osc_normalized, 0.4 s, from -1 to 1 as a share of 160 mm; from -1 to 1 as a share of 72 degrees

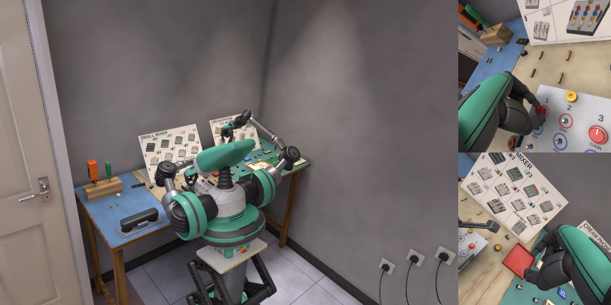R 470 -334 291, 3 1 -100, 98 17 3, 13, tips 15 28 124, 15 67 126, 6 44 74, -10 41 66, -21 39 59. L 500 -107 55, 0 0 -100, -65 -76 0, 5, tips 16 -32 124, 15 -59 126, 6 -45 62, -10 -43 56, -22 -42 51. Base. Camera -785 764 1065, 66 -60 -45, -63 -77 8

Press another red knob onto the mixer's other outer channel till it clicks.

[0.000, 0.000, 0.000, 0.000, 0.000, 0.000, 0.74, 0.000, 0.000, 0.000, 0.000, 0.000, 0.000, 0.000, 0.000, 0.000, 0.000, 0.000, 0.000, 0.000, 0.000, 0.000, 0.000, 0.000, 0.000, 0.000, 0.000, 0.000, 0.80, -0.001, 0.054, 0.008, -0.007, -0.050, 0.008, 0.000, 0.000, 0.000, 0.000, 0.000, 0.000, 0.000, 0.000, 0.000, 0.000, 0.000, 0.000]
